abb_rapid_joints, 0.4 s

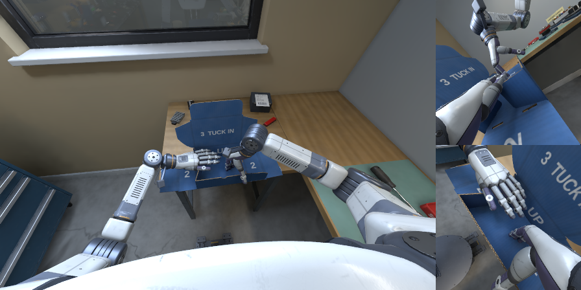R joints 37 38 -55 110 54 -86 34, 419 -121 905, -47 -6 -88, 79 42 -45, 96, tips 15 -12 123, 21 106 124, 4 108 125, -13 106 122, -28 104 102. L joints 14 14 -20 85 80 -71 -75, 477 24 864, 3 -47 -88, -9 88 -47, 29, tips 51 -105 76, 27 -144 96, 5 -154 102, -17 -144 98, -40 -122 85. Torso joints 798. Base. Head -7 52. Camera 122 -9 1502, 61 -7 -79, -12 -99 0
T_ROB_R: MoveAbsJ [36.9,38.3,-55.4,110.4,53.5,-85.8,33.6], vmax, fine, tool0;
T_ROB_R: g_MoveTo 96.0;
T_ROB_R: Set_thumb [14.9,-12.0,123.0];
T_ROB_R: Set_index [21.1,106.1,124.1];
T_ROB_R: Set_middle [4.5,108.2,124.9];
T_ROB_R: Set_ring [-12.8,106.3,121.5];
T_ROB_R: Set_little [-28.1,104.4,102.2];
T_ROB_L: MoveAbsJ [14.4,13.9,-19.6,84.9,79.6,-71.3,-74.9], vmax, fine, tool0;
T_ROB_L: g_MoveTo 29.2;
T_ROB_L: Set_thumb [51.3,-104.7,75.7];
T_ROB_L: Set_index [27.1,-144.2,96.4];
T_ROB_L: Set_middle [4.9,-153.6,101.8];
T_ROB_L: Set_ring [-17.5,-144.3,98.0];
T_ROB_L: Set_little [-39.8,-122.1,85.0];
Set_torso [797.8];
Set_base [0.0,0.0,0.0];
Set_head [-6.7,52.1];

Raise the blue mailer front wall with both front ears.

T_ROB_R: MoveAbsJ [37.0,37.7,-55.9,108.7,54.5,-87.0,33.4], vmax, fine, tool0;
T_ROB_R: Set_thumb [15.0,-12.3,123.3];
T_ROB_R: Set_index [21.2,106.8,123.4];
T_ROB_R: Set_middle [1.4,111.4,124.9];
T_ROB_L: MoveAbsJ [11.6,14.1,-19.5,85.3,79.7,-70.4,-78.4], vmax, fine, tool0;
T_ROB_L: g_MoveTo 37.2;
T_ROB_L: Set_thumb [67.1,-96.8,77.0];
T_ROB_L: Set_index [27.1,-144.4,96.7];
T_ROB_L: Set_middle [4.4,-153.3,102.1];
T_ROB_L: Set_ring [-17.6,-144.5,97.8];
T_ROB_L: Set_little [-39.9,-121.8,85.7];
Set_torso [796.2];
Set_base [-0.1,0.0,0.0];
